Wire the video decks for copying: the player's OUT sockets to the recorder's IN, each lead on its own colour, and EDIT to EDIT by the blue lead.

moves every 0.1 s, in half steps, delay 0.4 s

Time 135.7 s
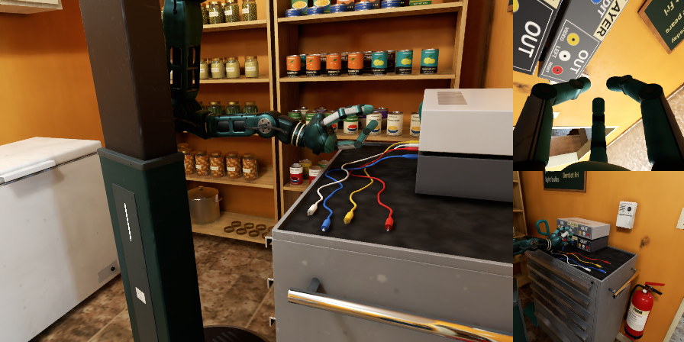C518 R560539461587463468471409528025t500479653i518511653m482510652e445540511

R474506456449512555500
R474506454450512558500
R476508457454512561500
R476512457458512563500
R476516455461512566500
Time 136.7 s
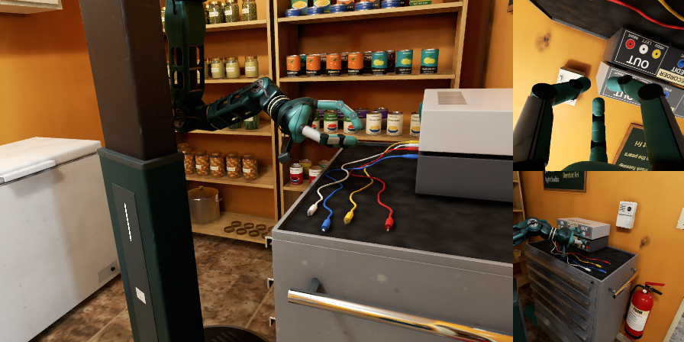C518 R546545438585531458547487587025t500479653i518511653m482510652e450541510

R482530456490524573500
R484530456494524574500
R486534457498524573500
R484540454504522564500
R482544454508520554500
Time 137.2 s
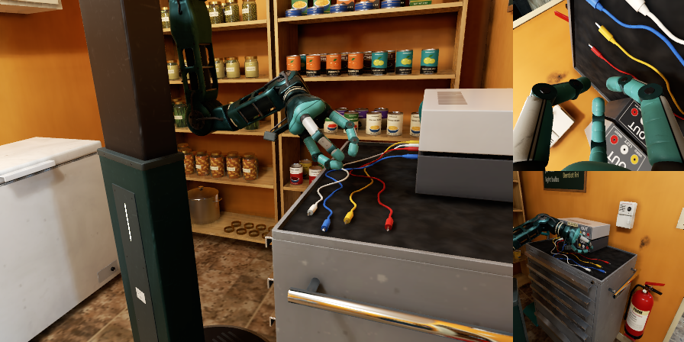C518 R538552424545564437550540577025t500479653i518511653m482510652e465542502

R483542462511514539500
R487536471510510524500
R493522484
R497508495502502502500
hold
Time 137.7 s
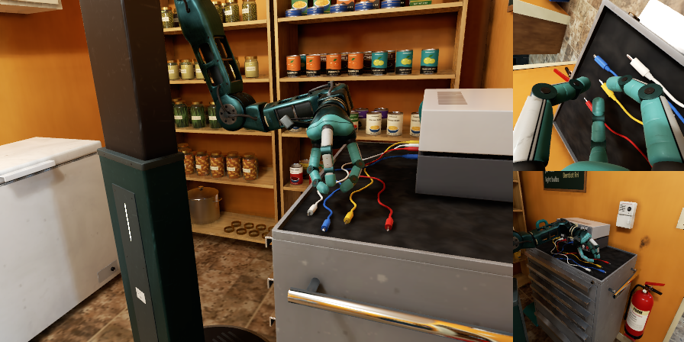C518 R532562412487574434531566568025t500479653i518511653m482510652e486537491

hold
hold
hold
hold
R502502500
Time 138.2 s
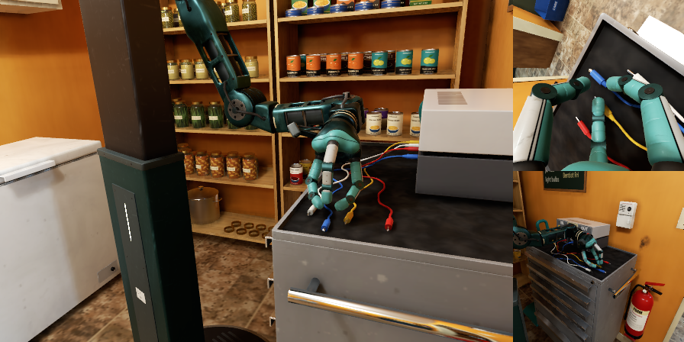C518 R530567409475575439527566570025t500479653i518511653m482510652e491534488

hold
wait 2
R496506489
R492514478
R489520473500498500500
R491520474
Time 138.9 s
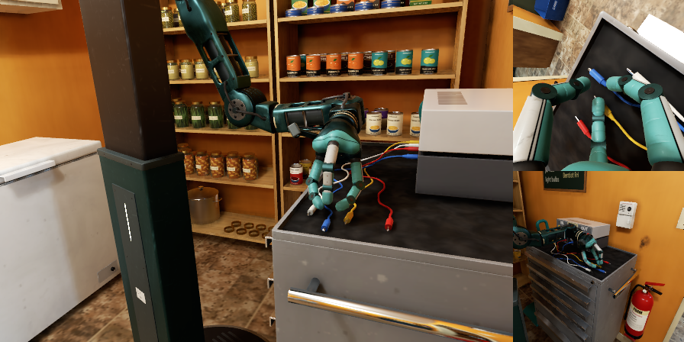C518 R530568409476575439527566570025t500479653i518511653m482510652e491534488

R491518482
R496516489t500503500i497498500m502499500
R497518495502500500500t500506500i495497500m506497501
R498518500m501499502
R500516500t500506500i495497500m500500502
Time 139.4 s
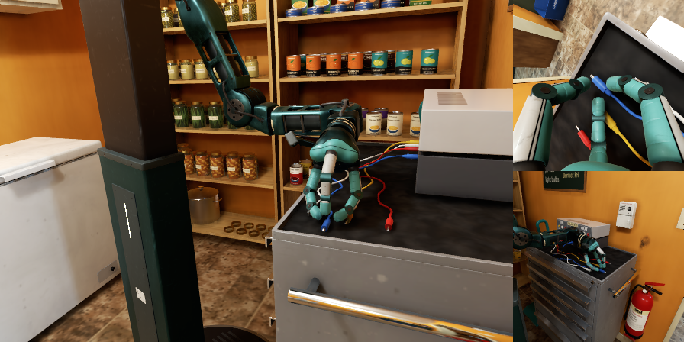C518 R528571404476575439527566570025t500479653i518511653m482510652e491534486

R502516500t500502500i499500500
R502516500t500503498i496498498m504498498
R502518500t500506496i492495495m509495495
Rt500510494i487492492m514492491
hold
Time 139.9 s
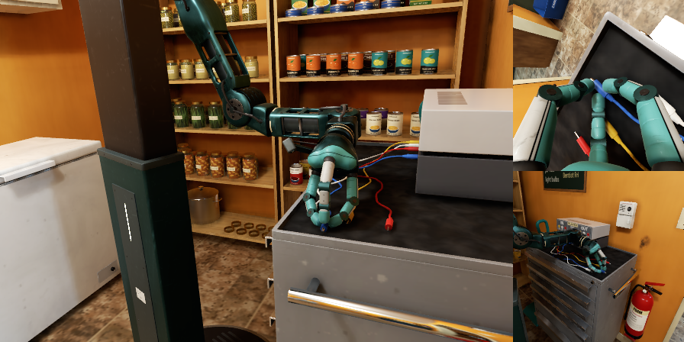C518 R528573402477576439527566570012t500485653i513507652m489506652e491534485

R500508500t500504498
R500502500
R500500500
hold
hold
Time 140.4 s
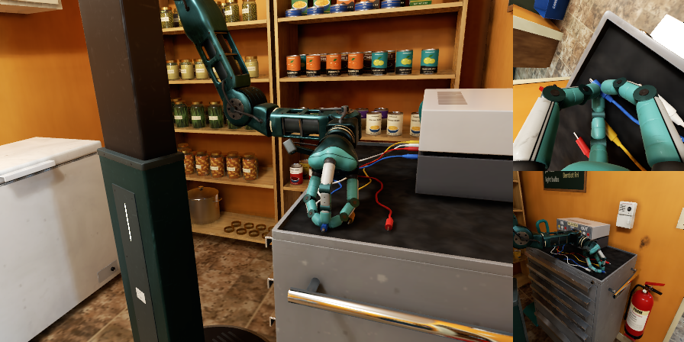C518 R528574402476575438527566570003t500495648i511507651m490506651e491533485

R503482507500496500500
R508464514500492498500
R517452530501480496500
R524454547501470496500
R535456564501462496500
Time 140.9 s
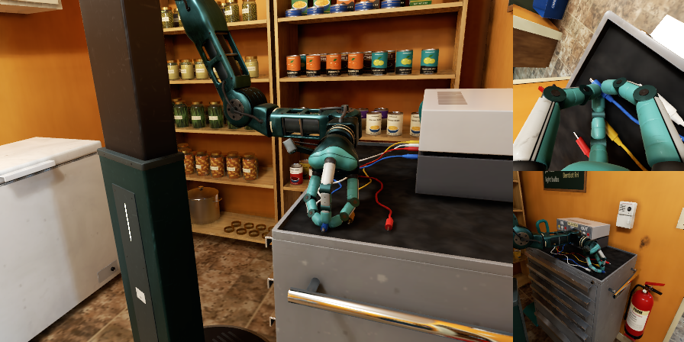C518 R528574402476576439527565571003t500495648i512507651m490506651e491534485

R543458575503456494500
R548462582503454494500
R551466585503454494500
R553472585503454493500
R555474588503454493500
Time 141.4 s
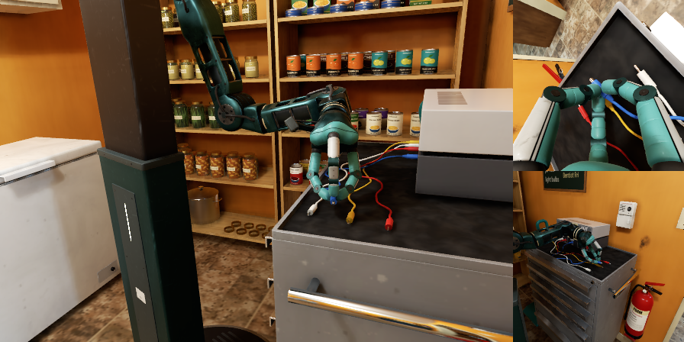C518 R534563411492577436513564575003t500495648i512507651m490506651e483538492

R555474588503454493500
R555474586503454494500
R557476586503454494500
R559478584503454493500
R560480582503454493500
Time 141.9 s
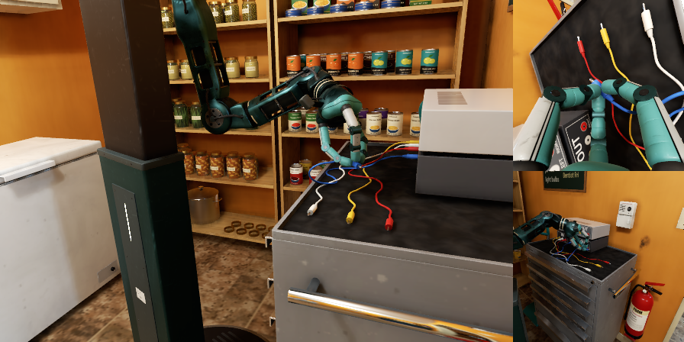C518 R548554434522578441484562577003t500495648i512507651m490506651e473541500

R560480581503454493500
R563480577503454493500
R564480573503454493500
R562484560503456494500
R558486548503462494500
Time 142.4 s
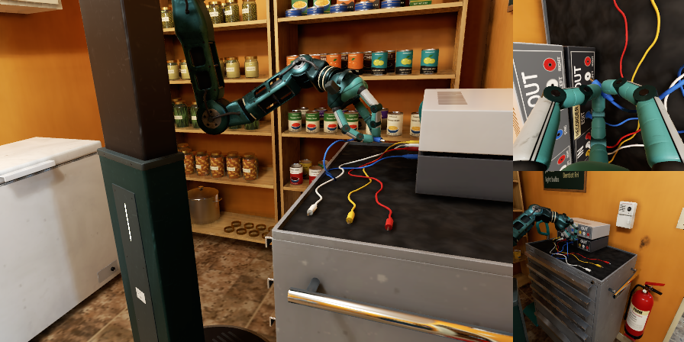C518 R565548457548577458457562566003t500495648i512507651m490506651e470541503

R550490526503472496500
R537496511502484498500
R520498502502492498500
hold
hold
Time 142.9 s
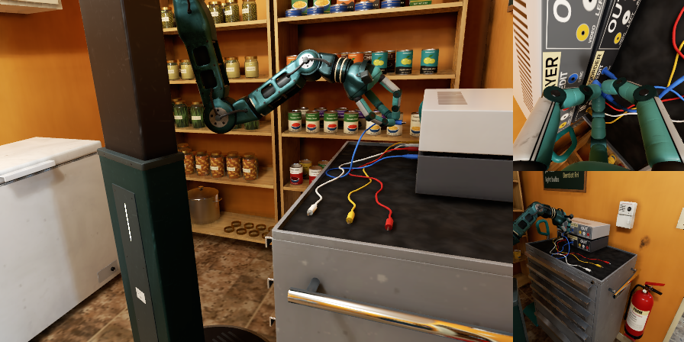C518 R581543475564575482438564546003t500495648i512507651m490506651e475540502

hold
hold
hold
R500502500
hold
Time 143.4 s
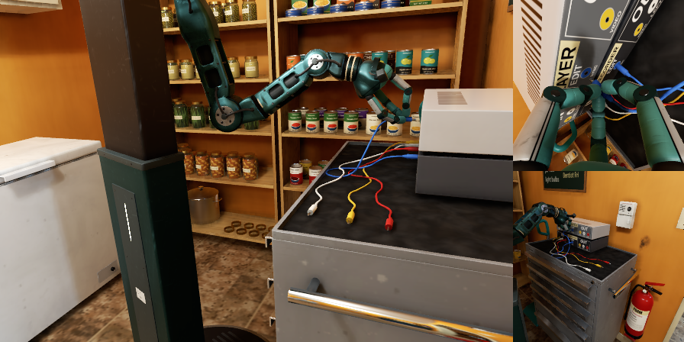C518 R587542477566574489436564542003t500495648i512507651m490506651e479540501

R498500502
hold
hold
R507500497500502502500
R513500494500504502500
R513500496500504502500
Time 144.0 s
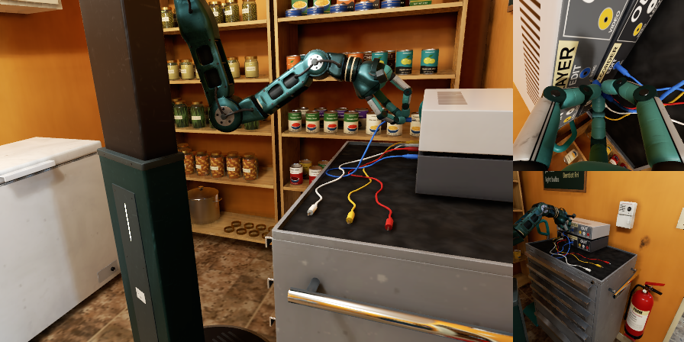C518 R586542477566574488436564542003t500495648i512507651m490506651e478540501

R509500498
R507498497
R507498497
R507500497
R507500497
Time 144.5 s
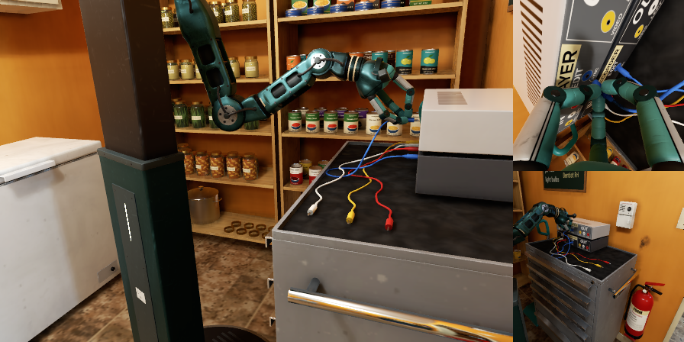C518 R588543476565575487436563543003t500495648i512507651m490506651e481539501

R505500497
hold
hold
R504500499t500504498i483490490m517490490
R506500499t500514491i472484478m528484477
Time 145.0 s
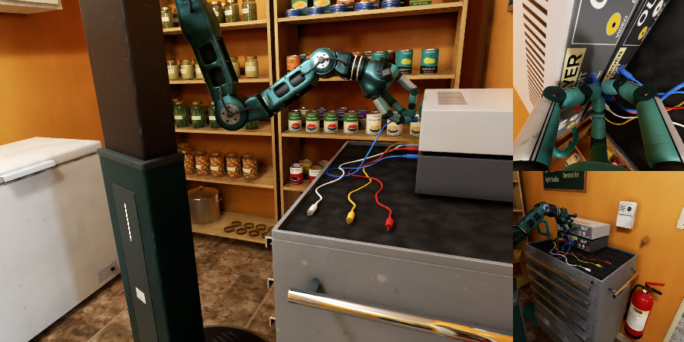C518 R590542476565575487436563543003t500495648i512507651m490506651e482539501

R509500498t500521484i464479466m536479465
R509502496
R513500494t500516487
R516500493
R518498491
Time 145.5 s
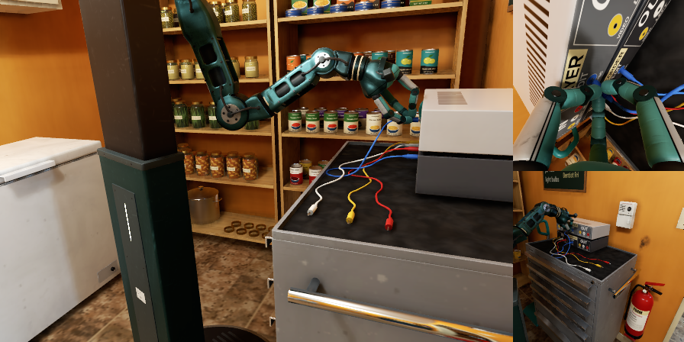C518 R590542475565575487436563543001t500497647i511506651m490506651e483538500

R520500490
hold
hold
hold
R507500497t500512491i468481471m533481470
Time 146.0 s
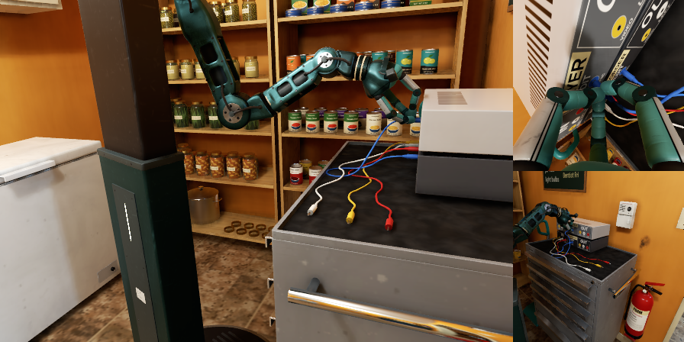C518 R592542475564575487435563543000t500501644i510506650m491505651e485538500

R500498500t500501499i480489486m520488485
R491496504t500487506i498499499m502499498
R480492506t500482508i505503502m494503502
R467484504500508500500i506503502m494504502
R456478494500516502500t500491503i507504502m492504502
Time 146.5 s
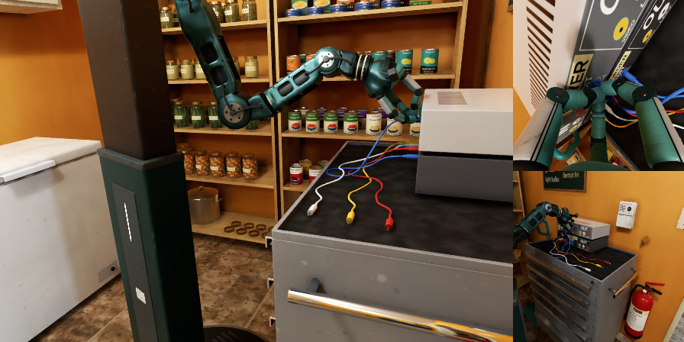C518 R592542475564575487435563543000t500501644i510506650m491505651e485538500

R446484474497530506500t500493501i507504501m493504501
R436500449497544507500
R430516428495554507500i502501500
R425526413494558509500
R424534404494558509500
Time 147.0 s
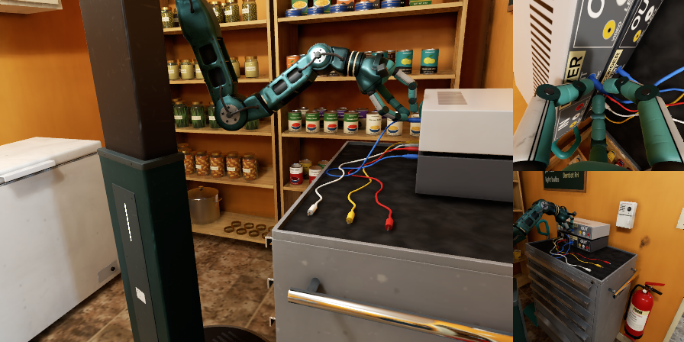C518 R586539474564575483438563547018t500483652i515509652m485509652e481539501

R427538403494558509500
R431544404494558509500
R433548402494556509500
R439552403492556509500
R440556405492554509500
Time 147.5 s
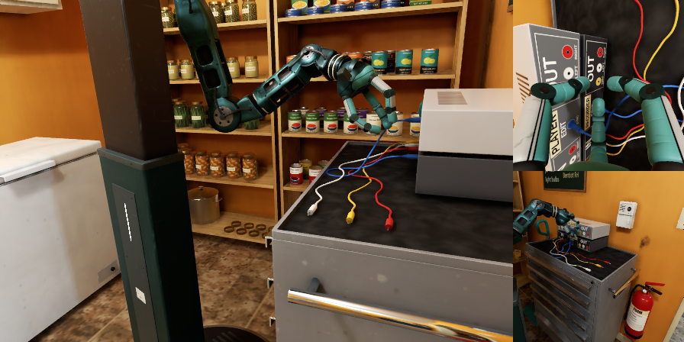C518 R567543455544578455461562568028t500478653i519511652m480511653e477540502

R449556415495550507500
R459554425497544507500
R472548446497530506500
R484538466497516504500
R493522484
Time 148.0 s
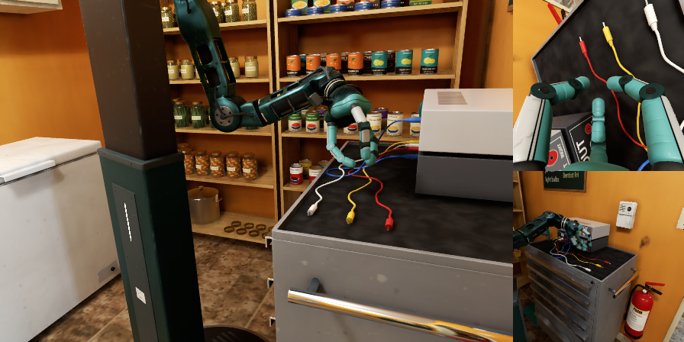C518 R548556429510577437494564577028t500478653i519511652m480511653e480539498

R497506495500502500500
hold
hold
hold
R502500500
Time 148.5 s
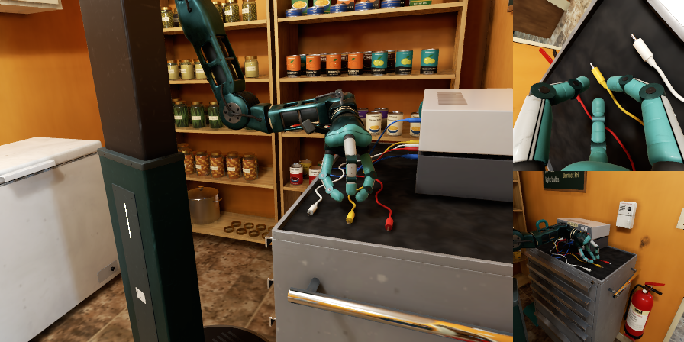C518 R541567416492575435509566575028t500478653i519511652m480511653e487537493

R501504494
R499512484
R497518475
R497520471500498500500
R499520475
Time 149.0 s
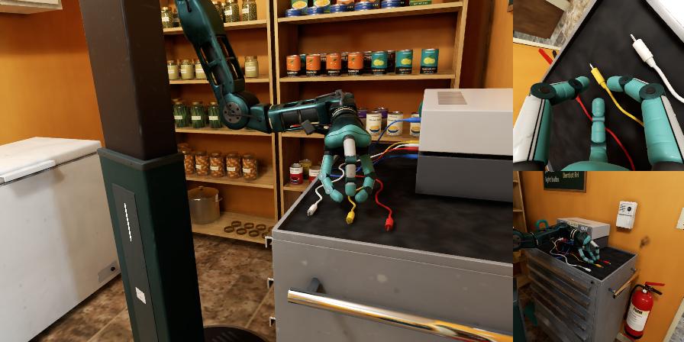C518 R541567416492575435509566575028t500478653i519511652m480511653e487537493

R499518484
R500514492500502500500t500506500i495497500m505497500
R500510498500506500500t500511500i491495500m510494500
R500512500500512500500t500504499i496498499m504498499
R500512500500518500500t500508497i491495496m509495496
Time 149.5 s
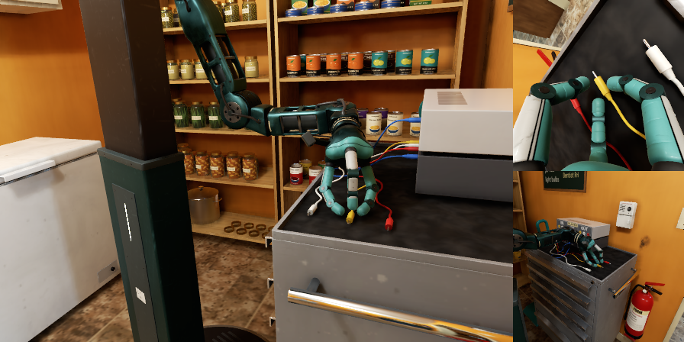C518 R541572410492575435509566575028t500478653i519511652m480511653e487536491

R500514500502522500500t500510494i487492492m513493492
R500514500502522500500t500511495i486492493m514492493
R500514500502516500500t500506497
R500514500502508502500
R500510500
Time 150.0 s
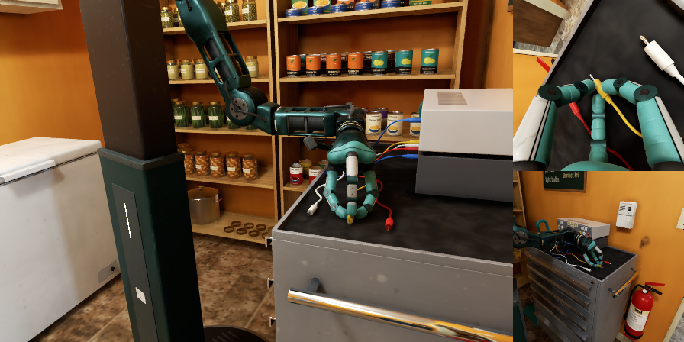C518 R540574409486575435517566573010t500488651i512507651m488507651e492534489

R498504500
R498500500t500501500
Rm513493493
Ri488493493
Rt500501499
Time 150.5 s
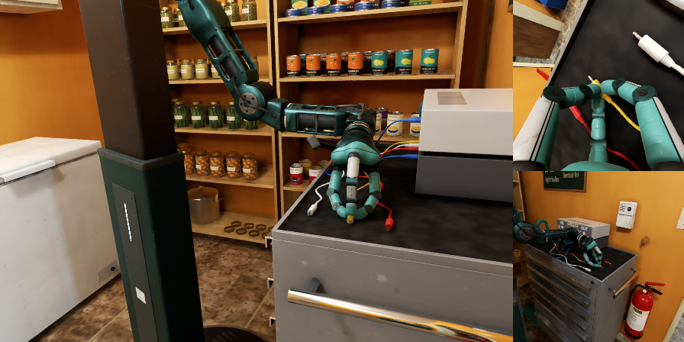C518 R541574409480575437523566571004t500495648i511506651m489506651e498531486

hold
R500492502499500496500
R499478504496498491500
R501468506488492486500
R502470511483484481500
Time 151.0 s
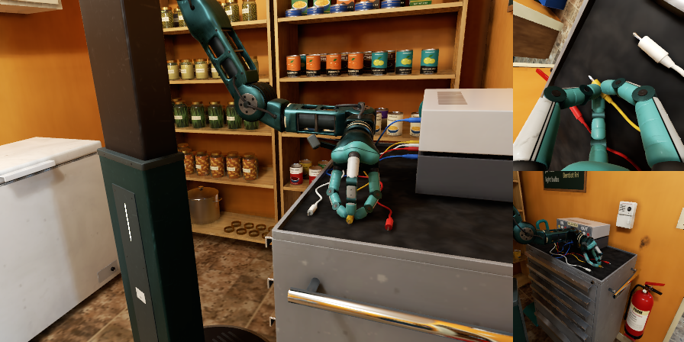C518 R540574409480575437523566572004t500495648i511506651m489507651e497531486

R503474517478476478500
R506476522476470477500
R509476526475466479500
R511476529477464481500
R513478531479462482500
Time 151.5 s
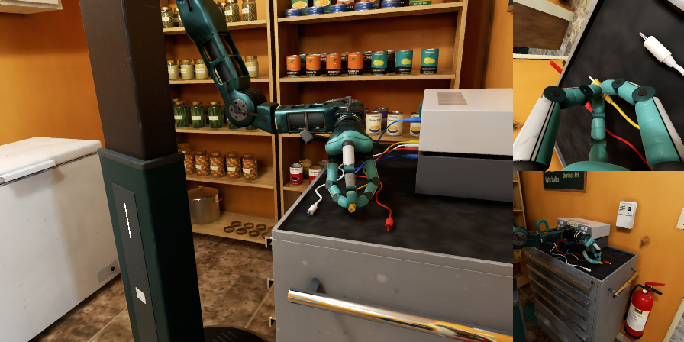C518 R541568411494571430525569568003t500495647i511506651m489507651e491535490

R514478533481460484500
R515478537482458486500
R519478540484456487500
R520478543488456488500
R522478545492454488500
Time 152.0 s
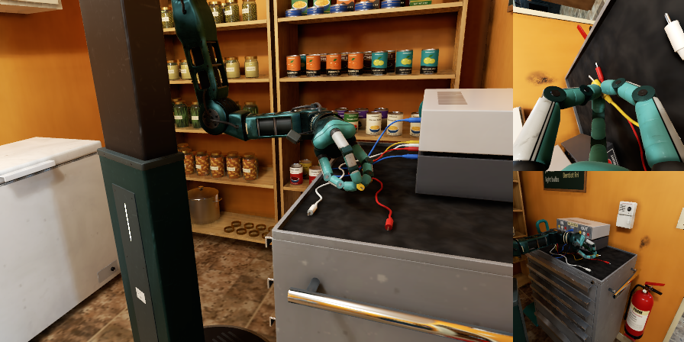C518 R545561418530553421518578560003t500495647i511506651m489507651e472541499

R526478548496454491500
R527478550499452494500
R531476553501452496500
R532476555504452501500
R536478558507452505500
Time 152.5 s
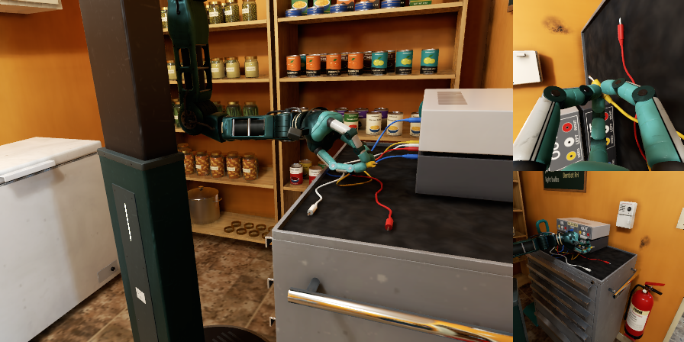C518 R552555430565540435503583555003t500495647i511506651m489507651e457542506

R538478556511454508500
R545474555514456513500
R548474556515458517500
R548480548518464524500
R549482542520470526500
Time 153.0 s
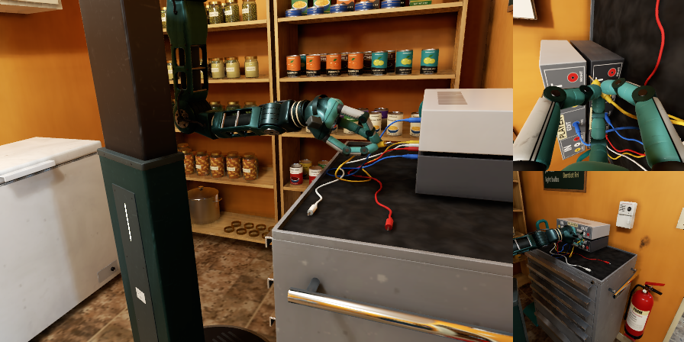C518 R561549445585542470479581554003t500496647i511506651m489507651e453541509

R547484529518480524500
R542490514513488517500
R528496503506492509500
R512498500503496505500
hold
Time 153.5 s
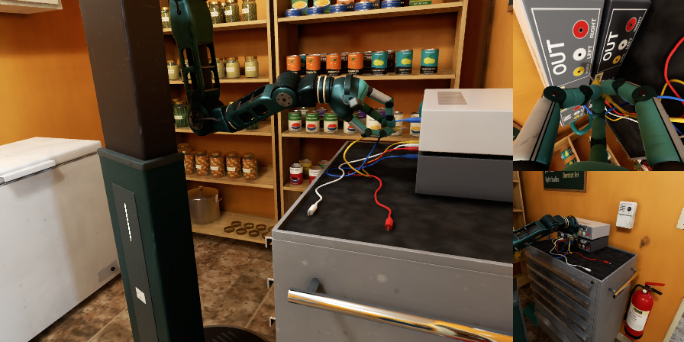C518 R573544458580559504448566554003t500496647i511506651m489507651e464542501

hold
hold
R505500497498500498500
R509502496497498495500
R511502496
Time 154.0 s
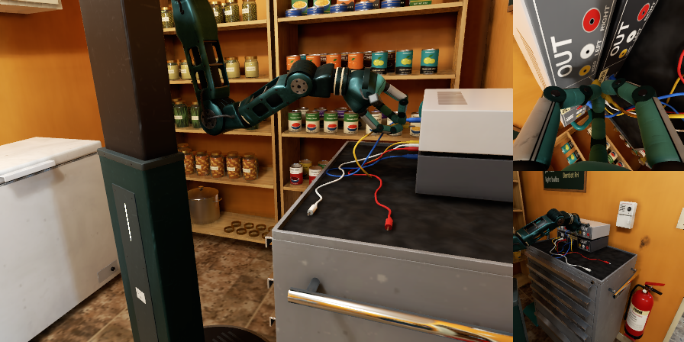C518 R578543459576564511441560555003t500496647i511506651m489507651e473540496

R509500496
R507498497
R507500497
R507500497
R507500497
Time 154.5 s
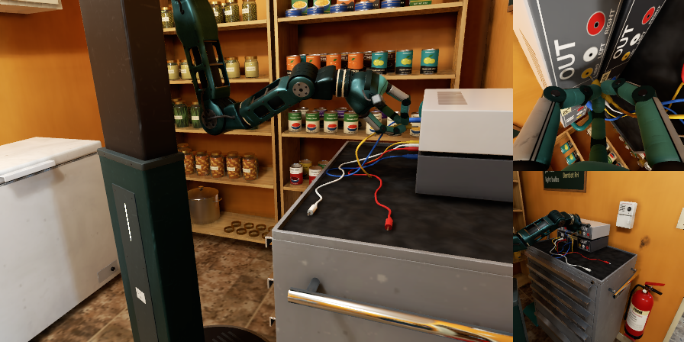C518 R580543458577563511442562553003t500496647i511506651m489507651e473540496

R504500499
hold
hold
R504500499t500508495i478487484m522487484
Rt500518487i467481470m534481470
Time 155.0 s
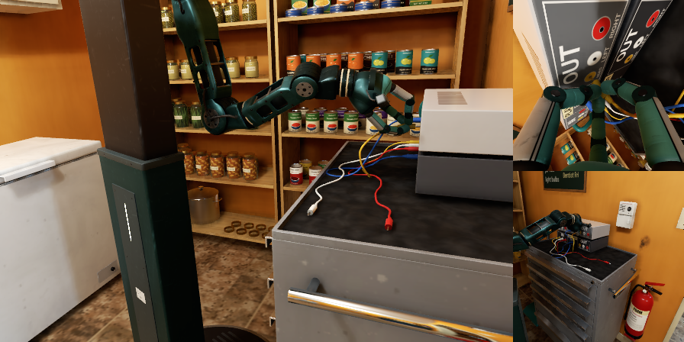C518 R581543457577563511442562553003t500496647i511506651m489507651e475540495

R507500497t500519485i465480466m536479465
R509500496t500517487i464479466m535480466
R511498496t500516488
R513498494
R515498495
R518498493
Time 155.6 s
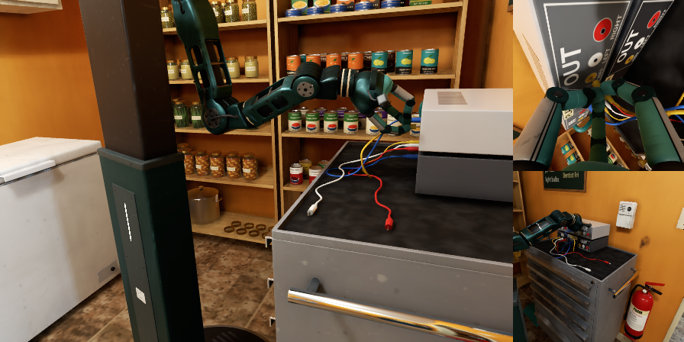C518 R582543457577563511442561553000t500501644i510506650m490506650e476540494

R520500494
R520500494
hold
R515500495
hold
